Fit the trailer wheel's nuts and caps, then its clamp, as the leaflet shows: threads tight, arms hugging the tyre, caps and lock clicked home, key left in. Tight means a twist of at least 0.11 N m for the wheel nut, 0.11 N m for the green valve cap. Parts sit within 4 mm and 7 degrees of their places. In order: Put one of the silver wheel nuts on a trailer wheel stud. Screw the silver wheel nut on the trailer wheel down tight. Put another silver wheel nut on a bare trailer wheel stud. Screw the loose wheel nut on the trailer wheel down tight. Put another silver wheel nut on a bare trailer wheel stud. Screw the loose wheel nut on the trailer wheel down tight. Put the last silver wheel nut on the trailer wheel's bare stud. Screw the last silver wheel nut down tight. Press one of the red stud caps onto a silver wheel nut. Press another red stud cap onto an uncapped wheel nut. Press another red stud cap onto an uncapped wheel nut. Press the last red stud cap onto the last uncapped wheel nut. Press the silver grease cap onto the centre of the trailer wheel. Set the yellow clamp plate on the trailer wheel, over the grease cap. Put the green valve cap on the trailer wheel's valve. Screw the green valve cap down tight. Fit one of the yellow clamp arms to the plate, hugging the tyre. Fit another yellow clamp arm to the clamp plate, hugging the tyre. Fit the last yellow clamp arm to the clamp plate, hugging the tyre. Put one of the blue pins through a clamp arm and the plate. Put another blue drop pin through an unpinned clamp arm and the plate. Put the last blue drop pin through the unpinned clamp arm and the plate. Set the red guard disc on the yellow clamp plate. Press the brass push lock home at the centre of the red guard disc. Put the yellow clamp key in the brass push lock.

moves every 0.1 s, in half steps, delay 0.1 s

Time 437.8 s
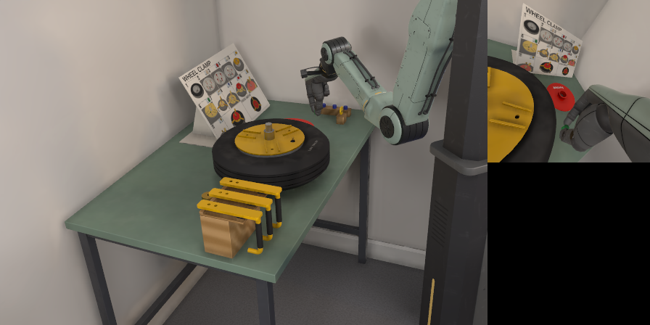C528 R541677665500600501474499597000t521543648i522570650m508554576r487551567e588647560

R440502410498488501500
R442502416498488501500
R448502424498490501500
R463508444498492501500
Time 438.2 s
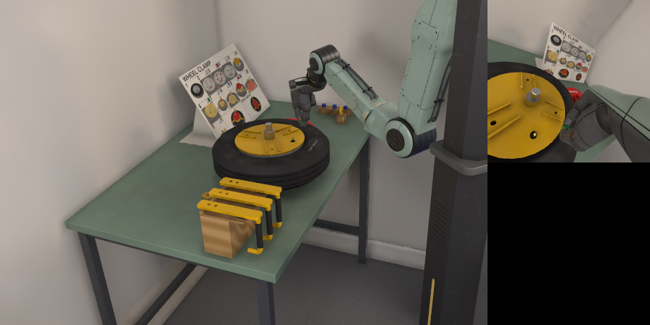C528 R530677648500600501467499594000t521543648i522570650m508554576r487551567e589649553

R476514465
R488512483498498501500
hold
hold
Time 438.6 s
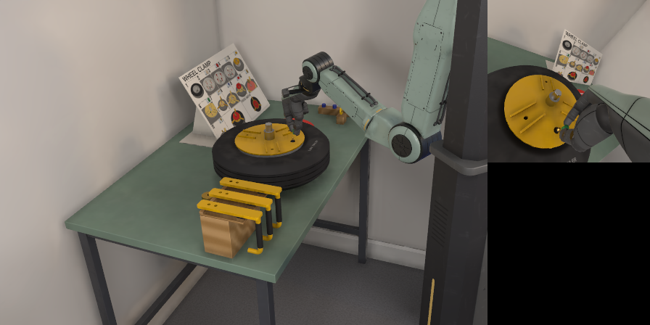C528 R524679639500600501463499593000t521543648i522570650m508554576r487551567e590650548

hold
R498502501
R494504502
R492506501
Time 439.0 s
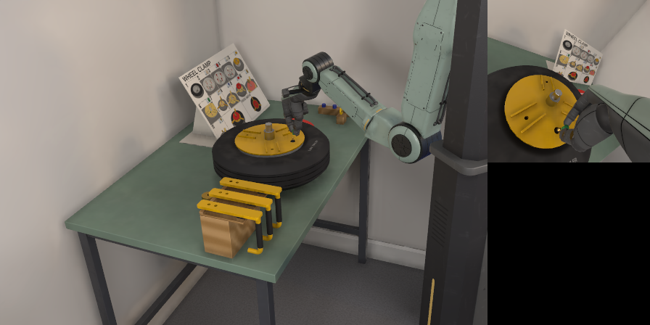C528 R524680639500600500463500593000t521543648i522570650m508554576r487551567e590650548

R494508501
R496508500
R498506501
R500504500
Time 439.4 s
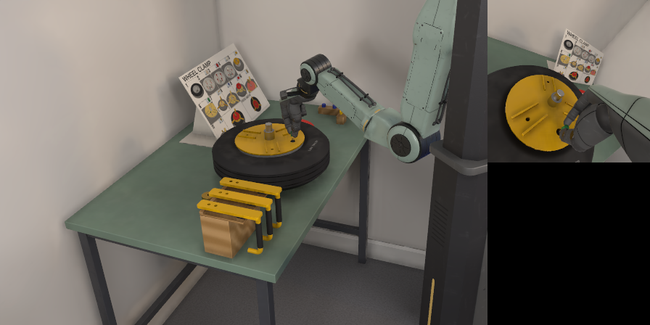C528 R523681640500600500463500593000t521543648i522570650m508554576r487551567e590650549

R500504500
R500504500
R500504500
R500506500
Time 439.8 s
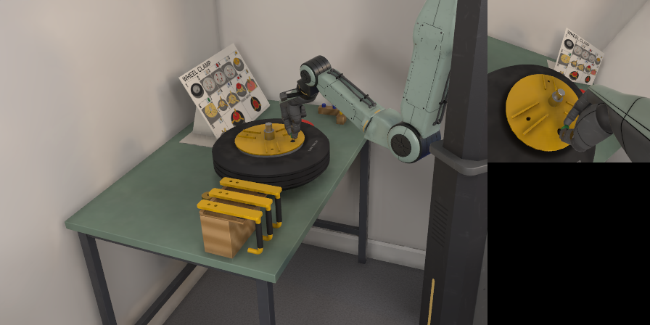C528 R523682640500600500463500593000t521543648i522570650m508554576r487551567e590650549

R500506500
R502506499
hold
hold
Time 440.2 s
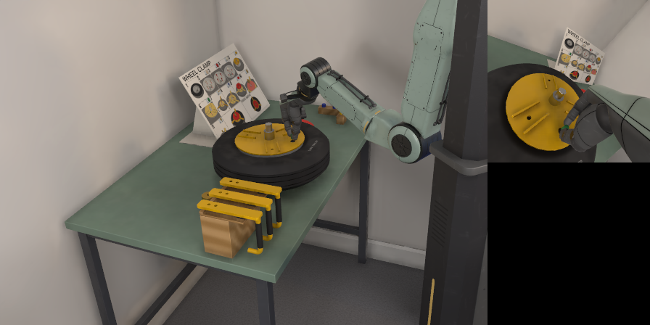C528 R523684640500600500463500593000t521543648i522570650m508554576r487551567e590650548

hold
Rt501506498i501494498m500500501r500500501
Rt500496500i500504500m500500503r500499502
Rt499495500i501505500r500499503
Rt495497500i505503500m500500503r500499503
Rt490502500i509498500m500500503
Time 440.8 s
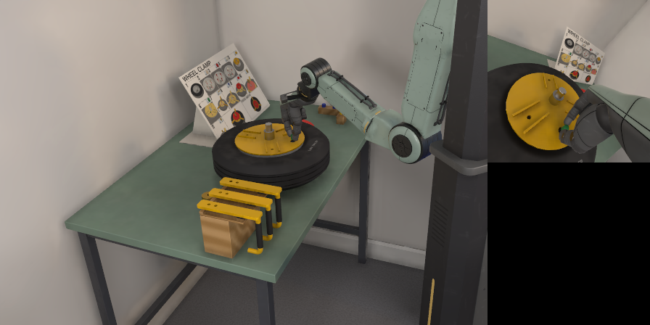C528 R523684640500600500463500593004t521540648i523573650m508554578r487551569e590650548

Rt488506500i510494500r500500502
Rt492507500i507493500m500500502r500500502
Rt499508499i501493499
Rt506509499i496491498r500500501
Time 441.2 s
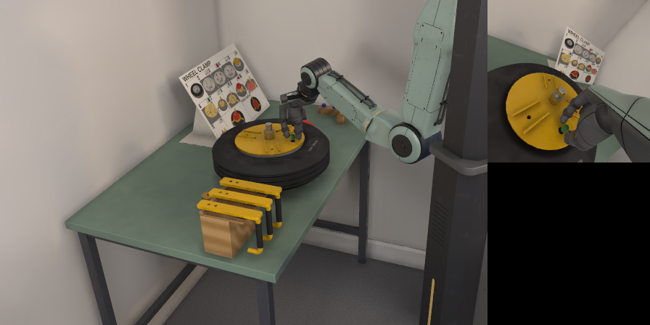C528 R523684640500600500463500593000t508545648i535568650m508554582r487550573e590650548

Rt509510498i494490497m500500501r500500501
Rt510506499i496494498
hold
Rt510506499i497494498m500500501
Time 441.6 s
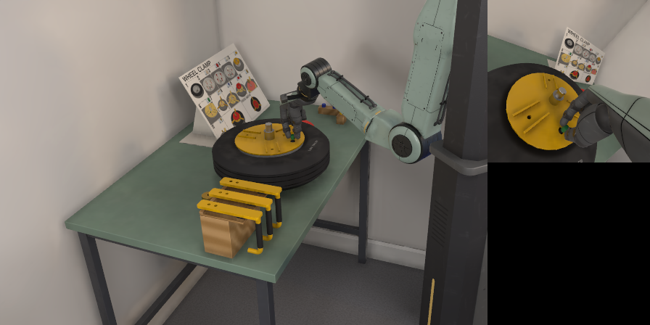C528 R523684639500600500463500593000t511547648i531565650m508554583r487550574e590650548

Rt510507498i496494497r500500501
Rt511508497i496493496
Rt511509496i496492496
Rt510510496i496491496
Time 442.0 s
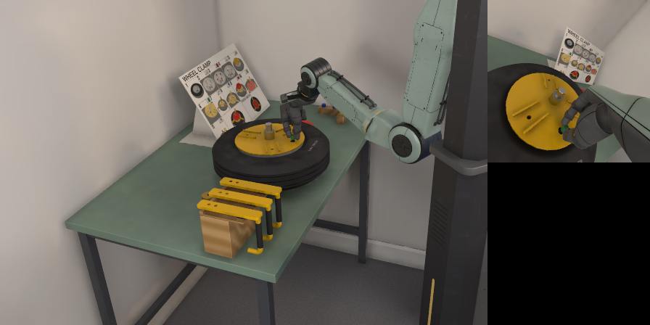C528 R523684640500600500463500593000t514545649i528568650m508554583r487550575e590650548

Rt510511496
Ri499489497
Rt504499500i499501500
Rt503496500i499504500
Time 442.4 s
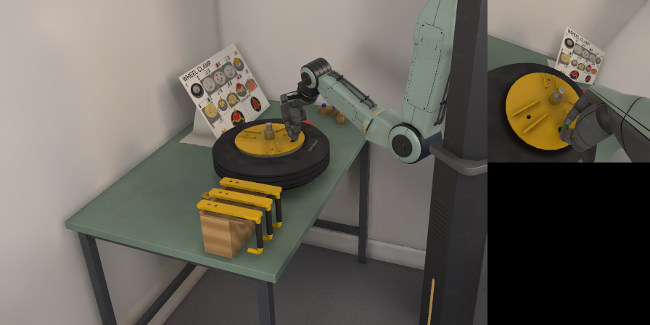C528 R523684640500600500463500593000t522543648i522570650m508554583r487550575e590650548

Rt501496500i499504500
Rt497497500i502503500
Rt490500500i508500500
Rt486504500i512496500
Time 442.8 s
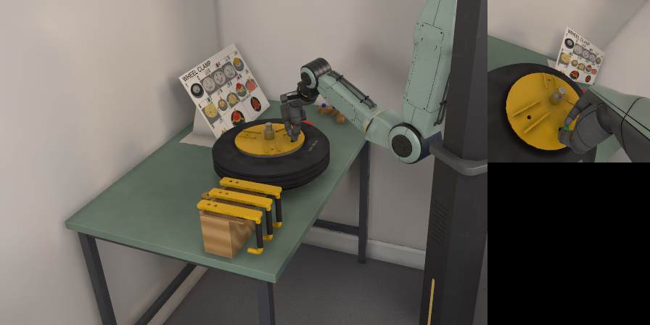C528 R523684640500600500463500593006t521539648i523574650m508554583r487550575e590650548

Rt488507500i511494500
Rt495508499i505493499
Rt503509499i498491498
Rt508511498i494489497
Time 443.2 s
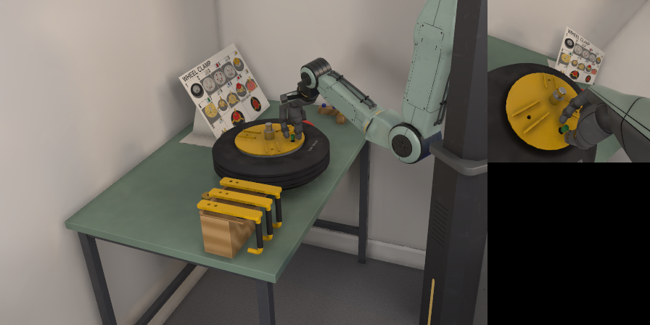C528 R523684640500600500463500593000t508546648i535567650m508554583r487550575e590650548

Rt510507499i495493498
Rt510506499
Ri497494498
Rt510507498i497494497
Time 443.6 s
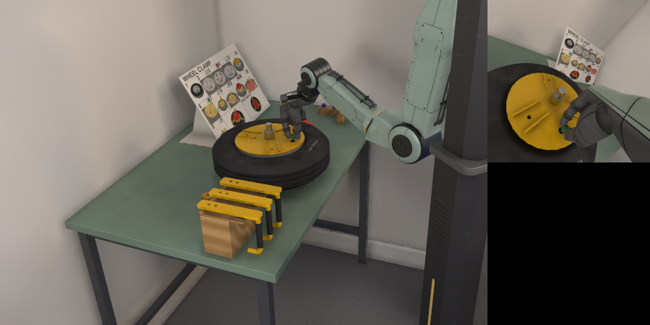C528 R523684639500600500463500593000t511547648i531565650m508554583r487550575e590650548

Rt511508498i496493497
Rt511509497i495492497
Rt510510496i495492496
Rt510511496i496490496
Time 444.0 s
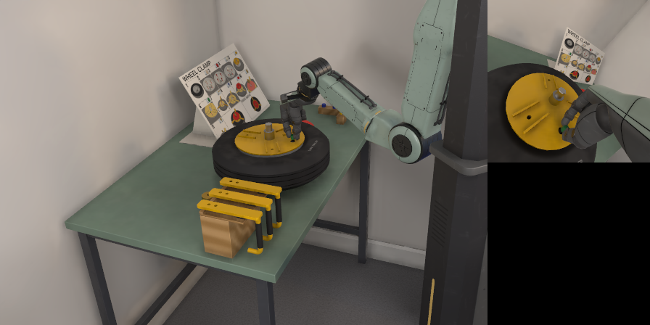C528 R523684640500600500463500593000t515544649i527568650m508554583r487550575e590650548

hold
Rt504500499i499500500
Rt502498499i500503500
Rt502496500i500505500
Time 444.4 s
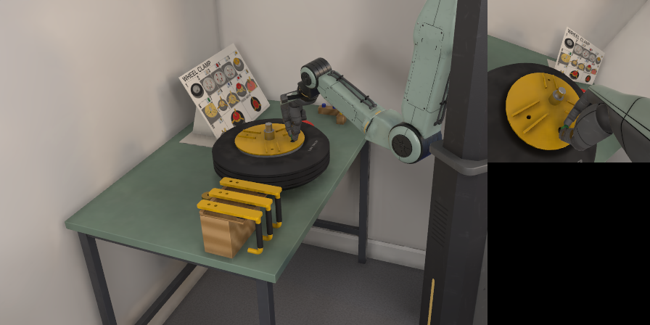C528 R523684640500600500463500593000t522543649i521570650m508554583r487550575e590650548

Rt499497500
Rt493498500i505501500
Rt488503500i511497500
Rt487506500i513494500
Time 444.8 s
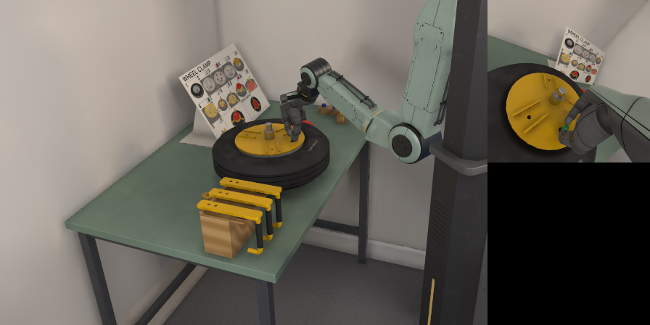C528 R523684640500600500463500593006t518539648i525574650m508554583r487550575e590650548

Rt492508500i508493500
Rt500508499i501492498
Rt507510498i495490497
Rt509510498i494489497
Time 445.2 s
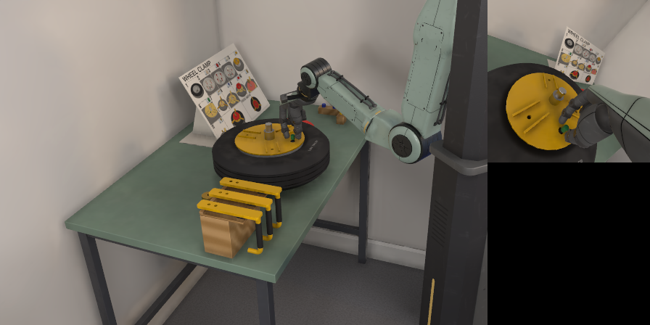C528 R523684640500600500463500593000t509548648i534565649m508554583r487550575e590650548

Rt510506500i496494499
R498500501t509506499
Rt510507498i496494497
Rt510508497i495494496
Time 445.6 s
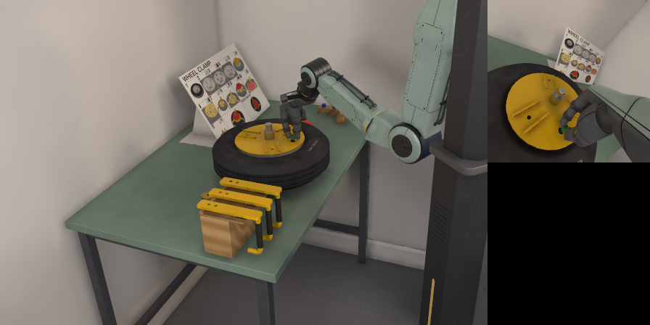C528 R523684640500600500463500593000t512546649i531565650m508554583r487550575e590650548

Rt511508497
Rt511510496i496492496
Rt510511496i496491497
Rt509512496
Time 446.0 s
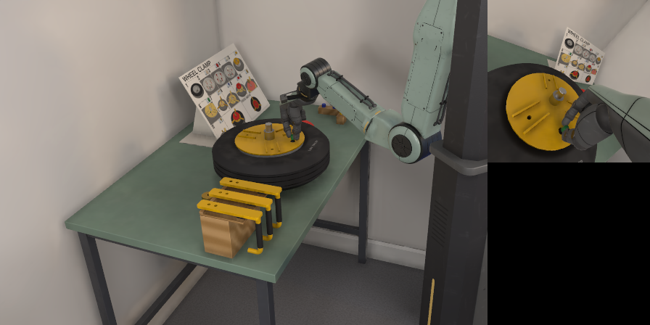C528 R523684640500600500463500593000t517544648i525569650m508554583r487550575e590650548

Rt508512496
Rt503499500i499502500
Rt502496500i499505500
Rt501496500
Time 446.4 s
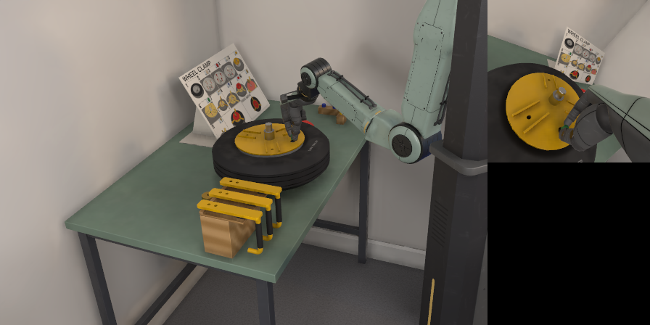C528 R523684640500600500463500593001t522542649i521570650m508554583r487550575e590650548

Rt496498500i503503500
Rt489501500i509499500
Rt486505500i512495500
Rt489507500i511494500
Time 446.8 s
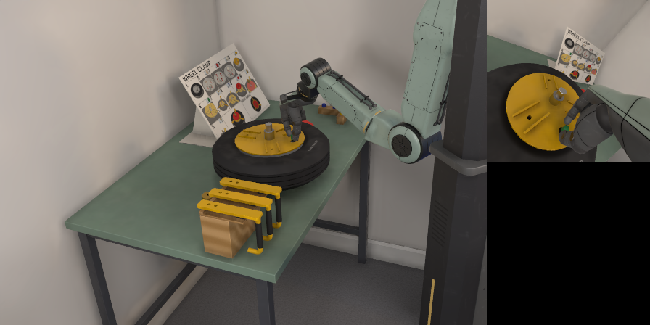C528 R523684640500600500463500593005t518539649i525574650m508554583r487550575e590650548

Rt497508499i504493499
Rt505510499i498491498
Rt509511498i494489497
Rt510507499i495493498
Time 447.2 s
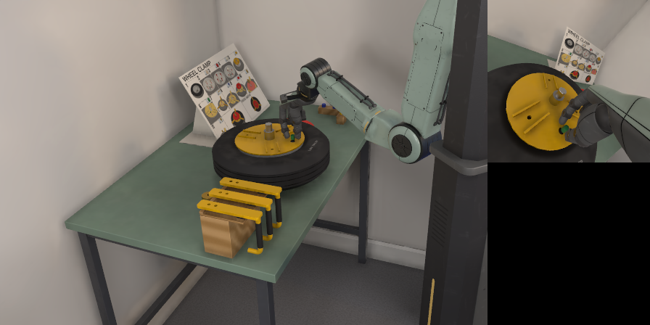C528 R523684640500600500463500593000t509547648i534565649m508554583r487550575e590650548

Rt510506499
Rt510506498
Rt510507497i496494497
Rt511508497
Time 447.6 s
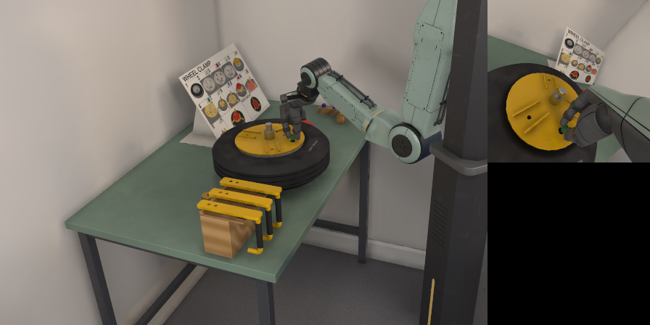C528 R523684640500600500463500593000t512546649i530565650m508554583r487550575e590650548

Rt511509497i495493497
Rt511511496i496492496
Ri497491496
Rt508512496
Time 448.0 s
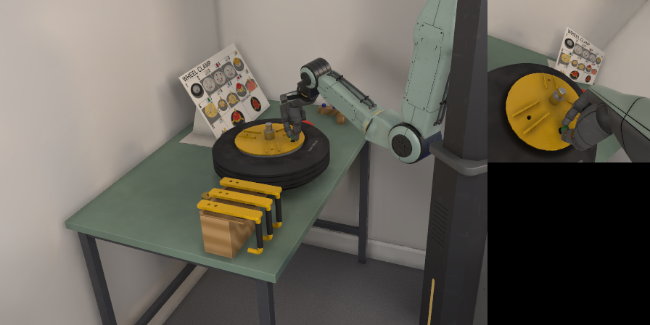C528 R523684640500600500463500593000t519543649i524569650m508554583r487550575e590650548

Rt504500499i498501500
Rt503497499i499504500
Rt502496500i499505500
Rt498497500i501503500
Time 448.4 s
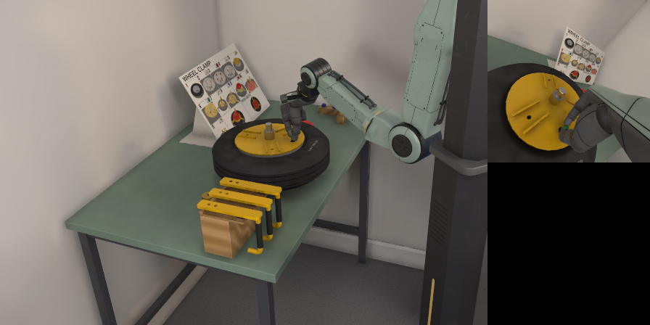C528 R523684640500600500463500593003t523541648i522572650m508554583r487550575e590650548

Rt492499500i507501500
Rt487504500i511497500
Rt487507500i512494500
Rt493508500i506493500
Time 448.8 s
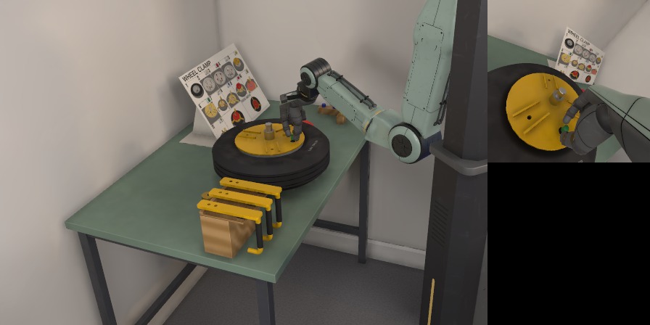C528 R523684640500600500463500593005t515540648i529573650m508554583r487550575e590650548

Rt501509499i499491498
Rt508510498i495489497
Rt510510498i495490497
Rt510506500i496495499
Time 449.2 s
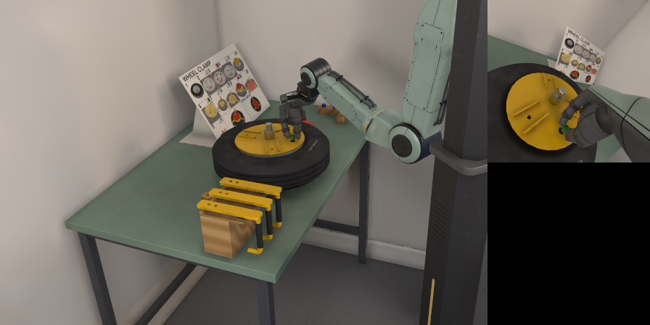C528 R523684639500600500463500593000t510548648i533564649m508554583r487550575e590650548

Rt510506499i496495498
Rt510507498
Rt510508497i496494497
Rt511509497i496493497
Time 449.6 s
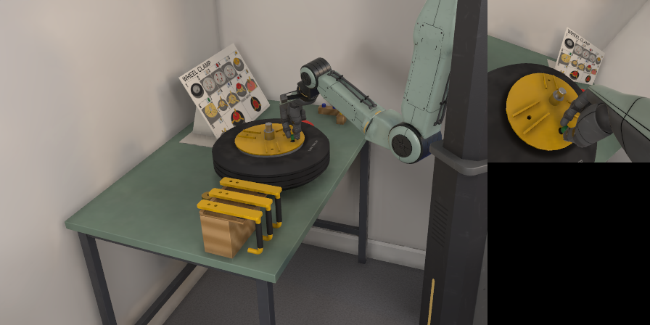C528 R523684640500600500463500593000t513545649i529566650m508554583r487550575e590650548

Rt511510496i496492496
Rt510511496i496491496
Rt509512496
hold
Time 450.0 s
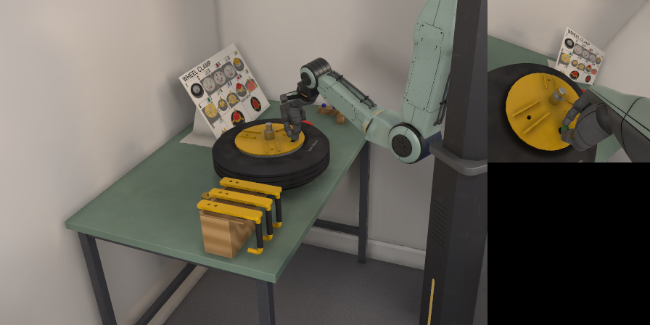C528 R523684640500600500463500593000t519543649i524569650m508554583r487550575e590650548

Rt503499499i499502500
Rt502496499i499505500
Rt501496500i500505500
Rt495498500i505503500
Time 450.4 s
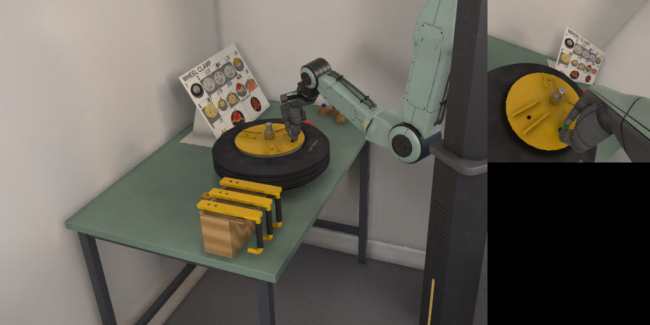C528 R523684640500600500463500593003t523541648i521572650m508554583r487550575e590650548

Rt488502500i510499500
Rt486506500i512494500
Rt490507500i508493500
Rt498508499i502492499
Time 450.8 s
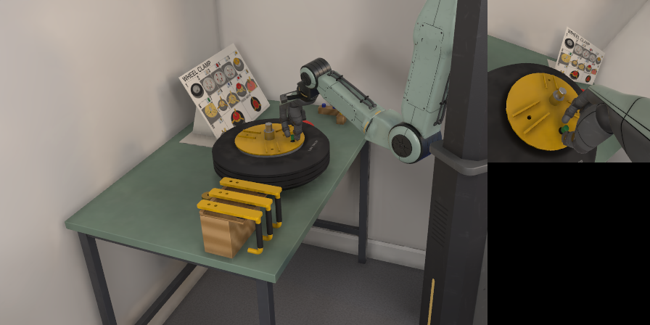C528 R523684640500600500463500593001t510543648i533571650m508554583r487550575e590650548

Rt506510499i497491498
Rt510511498i495489497
Rt510507499i496494498
hold
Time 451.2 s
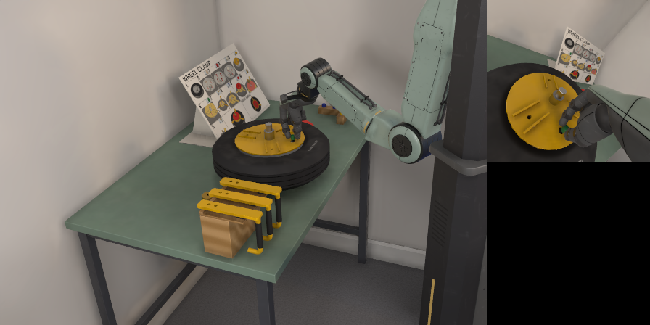C528 R523684639500600500463500593000t510548648i532564650m508554583r487550575e590650548

Rt510506499i496495498
Rt510507498i496494497
Rt511508497i496494497
Rt511509496i496493496
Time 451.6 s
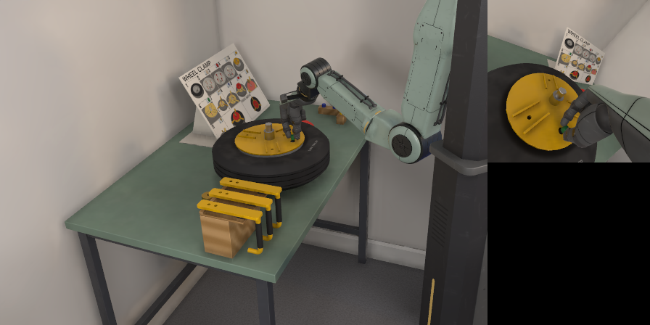C528 R523684640500600500463500593000t513545649i529566650m508554583r487550575e590650548

Rt511511496i496492496
Ri497490497
Rt508512496
Rt504500499i498501500
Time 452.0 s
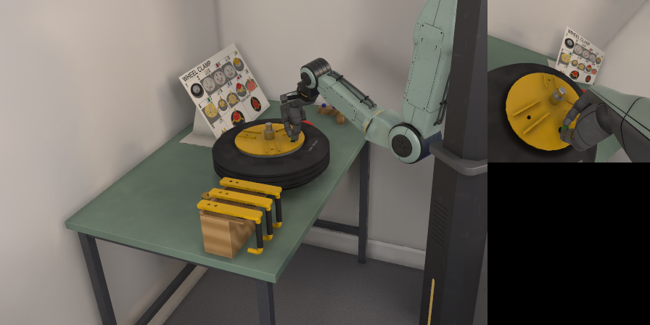C528 R523684640500600500463500593000t520543649i523570650m508554583r487550575e590650548

Rt503497500i499504500
Rt502496500i499505500
Rt497497500i502503500
Rt490500500i508500500
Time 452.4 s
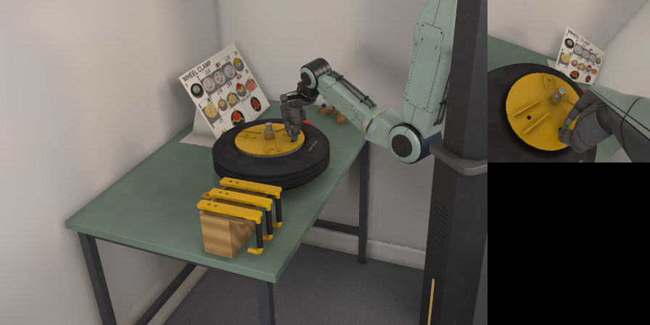C528 R523684640500600500463500593004t523540649i521573650m508554583r487550575e590650548

Rt486505500i512496500
Rt488507500i511494500
Rt495508499i505493499
Rt503509499i498491498
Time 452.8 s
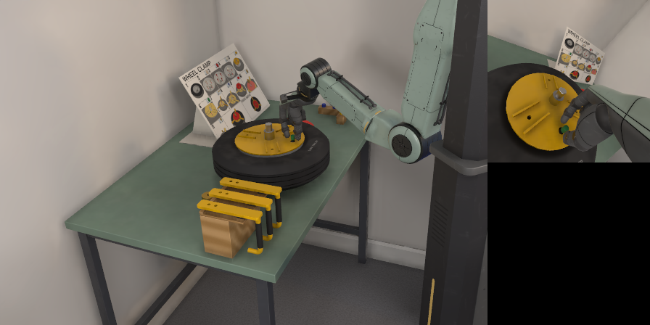C528 R523684640500600500463500593000t508544649i535569651m508554583r487550575e590650548

Rt508510498i494489497
Rt511507499i495493498
hold
hold
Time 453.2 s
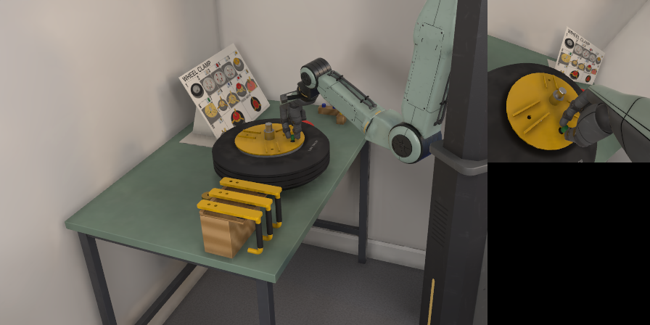C528 R523684639500600500463500593000t510548648i531564650m508554583r487550575e590650548

Rt510508498i497494497
Rt511508497i496494497
Ri495493496
Rt511510496i495492496
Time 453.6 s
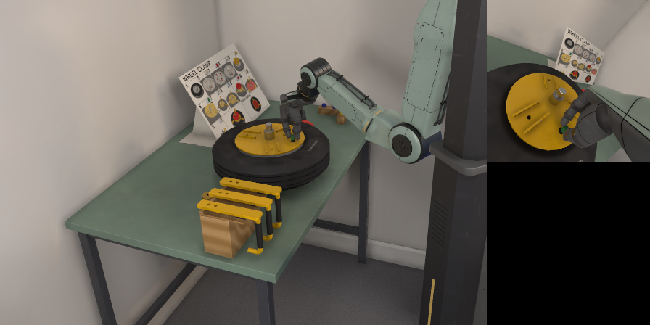C528 R523684640500600500463500593000t514545649i528567650m508554583r487550575e590650548

Rt510511496i496491496
Rt509512496
Rt504500499i499501500
Rt503498499i500503500
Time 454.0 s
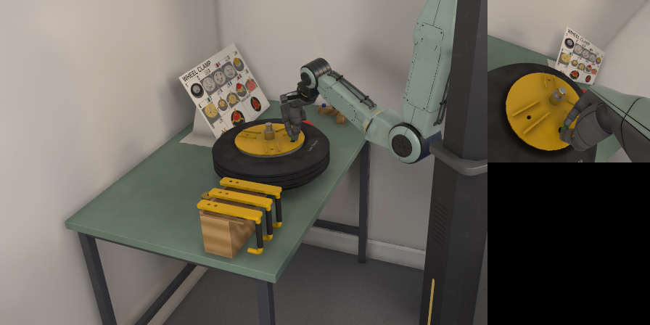C528 R523684640500600500463500593000t521543649i522570650m508554583r487550575e590650548

Rt502496499i499505500
Rt499497500i500503500
Rt493499500i506501500
Rt487503500i511497500
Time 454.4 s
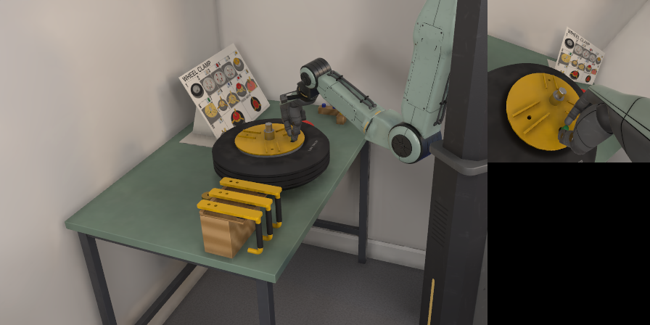C528 R523684640500600500463500593006t522539648i522574650m508554583r487550575e590650548

Rt486507500i512494500
Rt492507500i507494500
Rt500508500i500493499
Rt507510499i496490498
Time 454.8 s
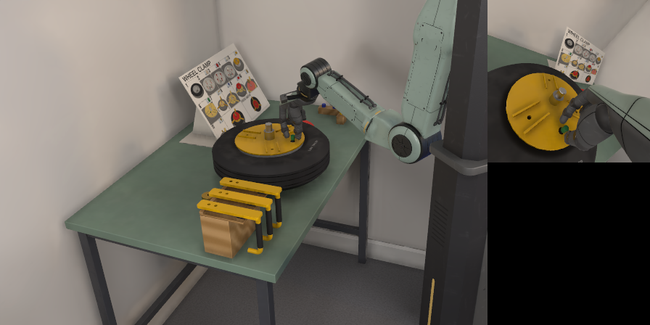C528 R523684640500600500463500593000t508546648i535568650m508554583r487550575e590650548

Rt510511498i495489497
Rt510506499i496494498
Rt510506499
Rt510506498i496495497
